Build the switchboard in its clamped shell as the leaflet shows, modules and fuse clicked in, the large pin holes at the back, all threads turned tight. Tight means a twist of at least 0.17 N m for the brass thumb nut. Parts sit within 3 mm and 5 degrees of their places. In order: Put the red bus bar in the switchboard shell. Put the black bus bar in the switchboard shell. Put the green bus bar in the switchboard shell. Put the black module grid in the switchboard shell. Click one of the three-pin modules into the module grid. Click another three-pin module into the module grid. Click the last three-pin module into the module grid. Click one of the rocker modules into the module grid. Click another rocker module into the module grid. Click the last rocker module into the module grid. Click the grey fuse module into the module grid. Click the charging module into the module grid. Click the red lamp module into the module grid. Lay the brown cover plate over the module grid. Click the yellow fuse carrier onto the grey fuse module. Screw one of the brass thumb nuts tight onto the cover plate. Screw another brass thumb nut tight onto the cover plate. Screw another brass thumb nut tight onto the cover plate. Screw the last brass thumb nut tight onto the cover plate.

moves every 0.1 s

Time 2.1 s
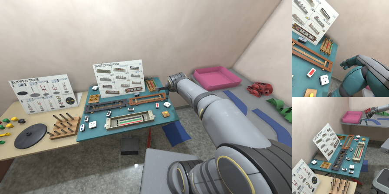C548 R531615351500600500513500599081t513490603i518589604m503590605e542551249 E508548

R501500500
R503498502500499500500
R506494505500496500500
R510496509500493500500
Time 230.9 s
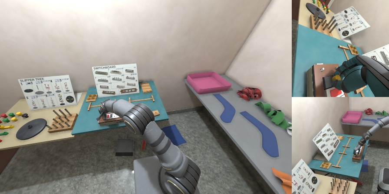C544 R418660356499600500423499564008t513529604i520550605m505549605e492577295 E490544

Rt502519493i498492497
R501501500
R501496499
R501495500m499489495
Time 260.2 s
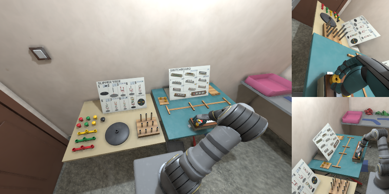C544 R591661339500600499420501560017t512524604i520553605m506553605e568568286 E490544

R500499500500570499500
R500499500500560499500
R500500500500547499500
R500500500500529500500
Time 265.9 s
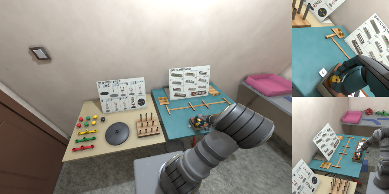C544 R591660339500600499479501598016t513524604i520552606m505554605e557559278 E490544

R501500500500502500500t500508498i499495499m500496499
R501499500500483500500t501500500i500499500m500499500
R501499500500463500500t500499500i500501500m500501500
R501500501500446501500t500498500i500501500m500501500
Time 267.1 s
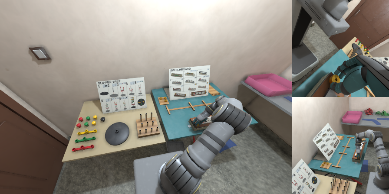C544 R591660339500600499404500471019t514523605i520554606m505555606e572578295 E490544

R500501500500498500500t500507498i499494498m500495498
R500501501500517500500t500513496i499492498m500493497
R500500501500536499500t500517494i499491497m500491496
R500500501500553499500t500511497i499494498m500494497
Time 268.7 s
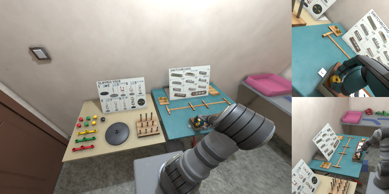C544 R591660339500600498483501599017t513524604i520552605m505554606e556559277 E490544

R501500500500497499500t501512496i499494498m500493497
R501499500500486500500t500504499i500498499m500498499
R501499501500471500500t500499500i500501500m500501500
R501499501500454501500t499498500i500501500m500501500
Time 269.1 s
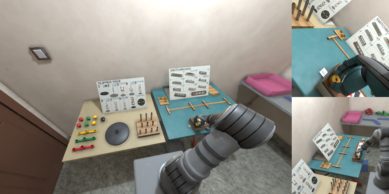C544 R591660339500600499464501593019t514523604i521554606m505555606e558560279 E490544

R500499501500440501500t499498500i499502500m500502500
R500500500500432501500t499498500i499502500m500503500
R500501500500429501500t499497500i500503500m500504500
R500501499500429501500t500497500
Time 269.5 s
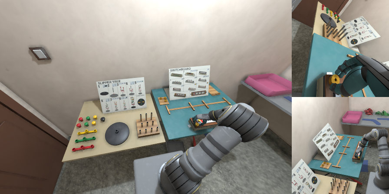C544 R591660339500600499409501541025t513521604i520556606m505558606e568568286 E490544

R500500499499430501500t500503500i500496500m500496500
R500500500499438501500t500505500i500494500m500494500
R500501500499450500500
R500501501499468500500t500504500i500499499m500496499
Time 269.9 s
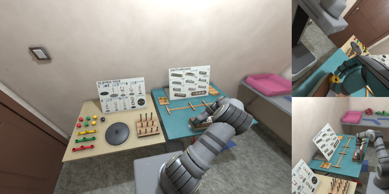C544 R591660339500600499403500474019t513523605i521553606m505555606e572577294 E490544

R500501500499486500500t500505499i499496499
R500501501500508500500t500511497i499493498m500494497
R500501500500527500500t500516495i498490497m500492496
R500501500500546499500
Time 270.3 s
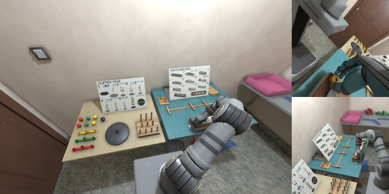C544 R591660339500600499401500484016t513524604i520552605m505554605e572577295 E490544

R500500501500559499500i498491497m499491497
R500500501500567499500
R500500501501571500500
R501501501501572500500
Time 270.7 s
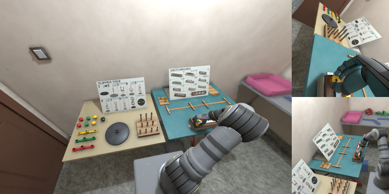C544 R591660339501600499419501558016t513524604i520552605m505553605e568568286 E490544

R501501501500570500500
R501501500500561500500
R501501500500549499500
R501501500500531499500t500511497i499494499m501494498
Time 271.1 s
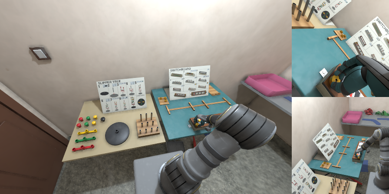C544 R591660339500600499475501597016t513525604i520552605m505553606e559560278 E490544

R501501500500513500500t500506498i499496499m501496498
R501501500500491500500t500502499i500498499m500498499
R501500500500473500500t500499500i500500499m499500500
R501500501500453500500t500499500i500501500m499501500
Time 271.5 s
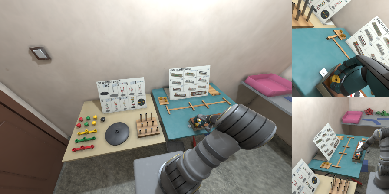C544 R591660339500600499464501593019t514523604i520553605m505554606e558560278 E490544

R501499501500440501500t500498500i500501500m499502500
R501500500500432501500t499498500i500502500m500502500
R500501500499429501500t499497500i500504500m500504500
R500501499499428501500
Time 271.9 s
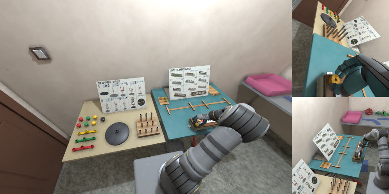C544 R591660339500600499409501541024t513520604i520556606m504557606e568568285 E490544

R500500500499430501500t499503500i499496499m501496499
R500500500499439501500t499505500
R500501500499450501500i500494500
R500501500500468500500t500502500i500501500m501500500
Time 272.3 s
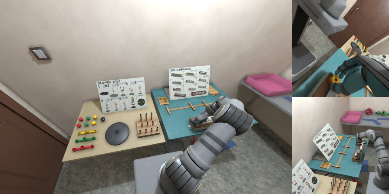C544 R591660339500600499404500474019t513523605i520553606m505554605e573577294 E490544

R500501500500486500500t500505499i500498499m500497499
R500501501500509499500t501511497i499496498m500495498
R500501501500527499500t500511497
R500501501500546499500t500511497i499495499m499494498
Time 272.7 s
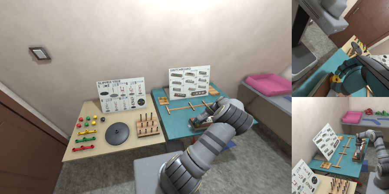C544 R591661339501600499401501484017t513524604i520553605m506554605e573577294 E490544

R500500501500559500500t500511497
R500500501500567500500t500512497i499494499m499493498
R500500501500570500500t501514496i499493498m500492497
R500500501500571499500t501515495
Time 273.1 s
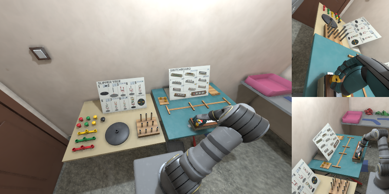C544 R591660339500600499419501558017t513524604i520552605m505554605e569569286 E490544

R501501501500570499500
R501501500500562499500t500515495
R501501500500550499500t500511497i499497499m499495498
R501501500500531500500t499505499i499499500m500497499
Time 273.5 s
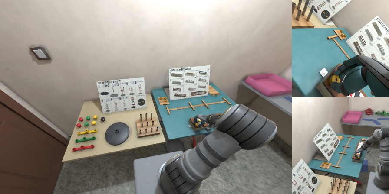C544 R591660339500600498475502597016t513525604i520553605m505554605e559560278 E490544

R501501500
hold
hold
Rt501507498i500496499m499495498
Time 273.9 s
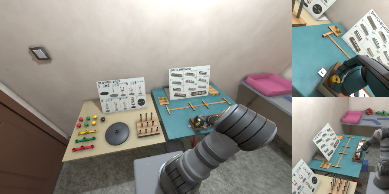C544 R591660339499600498483501599018t512524604i520554605m506555605e557559277 E490544

Rt501508498m499494498
R501500500500492499500t500504499i500498499m500497499
R501499501500479499500t500499500i499500500m501500500
R501499501500462500500i499501500m501501500
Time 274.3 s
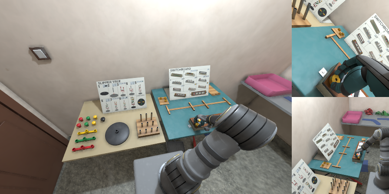C544 R591660339500600499470501595019t513524604i520554605m506555605e558559278 E490544

R500500501500446501500t499498500i500502500m500502500
R500500500500436501500t499498500i500503500m500503500
R500501500500430501500t499497500i500503500m500504500
R500500500499429501500t499497500
